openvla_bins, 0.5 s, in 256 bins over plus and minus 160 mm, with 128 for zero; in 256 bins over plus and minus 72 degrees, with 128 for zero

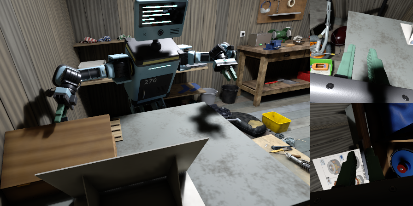R -375 70 716, -1 88 -47, -10 47 88, 19. L 383 -124 912, 13 79 -60, -99 10 -9, 22. Base. Camera 558, -7 -91 -42

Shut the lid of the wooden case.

126 139 150 125 127 125 43 128 128 128 128 128 128 51 128 128 128
